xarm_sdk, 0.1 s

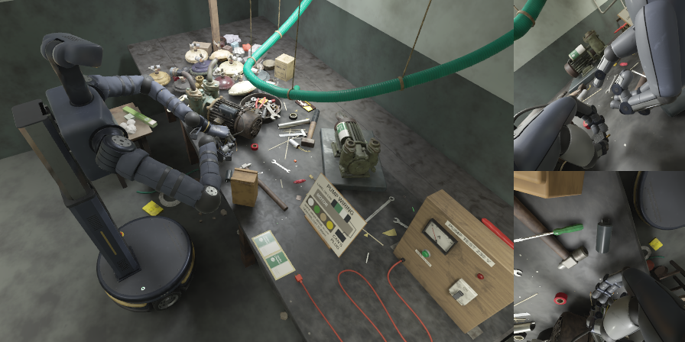R 549 -110 874, 88 38 -28, -33 8 -94, 28, tips 15 25 125, 24 68 125, 6 68 125, -10 40 66, -22 39 59. L 565 -49 827, 24 -19 -95, -76 57 -30, 12, tips 13 -34 123, 24 -59 124, 7 -62 125, -10 -43 56, -22 -41 51. Base. Camera 33 -1117 1932, 37 57 -73, 83 -55 0
right.set_servo_cartesian([549.4, -110.2, 873.8, -106.5, 11.6, -69.9])
right.set_gripper_position(249)
right.move_thumb(14.7, 25.0, 124.7)
right.move_index(24.2, 68.2, 125.3)
right.move_middle(6.4, 68.1, 125.5)
right.move_ring(-10.1, 40.3, 65.7)
right.move_little(-21.6, 38.6, 59.0)
left.set_servo_cartesian([565.3, -48.8, 827.3, -162.3, -0.6, -127.3])
left.set_gripper_position(102)
left.move_thumb(12.6, -33.7, 123.3)
left.move_index(23.8, -58.5, 123.6)
left.move_middle(7.3, -62.0, 124.8)
left.move_ring(-10.2, -42.9, 56.1)
left.move_little(-21.8, -41.4, 50.9)
base.move(0.0, 0.0, 0.0)

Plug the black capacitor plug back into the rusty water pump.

right.set_servo_cartesian([535.9, -90.8, 850.0, -99.2, 6.5, -69.6])
right.set_gripper_position(247)
right.move_thumb(15.0, 25.8, 124.5)
right.move_index(24.1, 67.4, 125.5)
right.move_ring(-10.1, 40.3, 65.8)
right.move_little(-20.9, 38.8, 58.3)
left.set_servo_cartesian([565.1, -48.7, 827.3, -162.2, -0.5, -127.3])
left.set_gripper_position(1)
left.move_thumb(17.0, -64.8, 108.6)
left.move_index(21.8, -50.1, 120.4)
left.move_middle(4.3, -37.7, 110.3)
left.move_ring(-10.5, -42.8, 56.0)
left.move_little(-21.2, -40.9, 51.2)
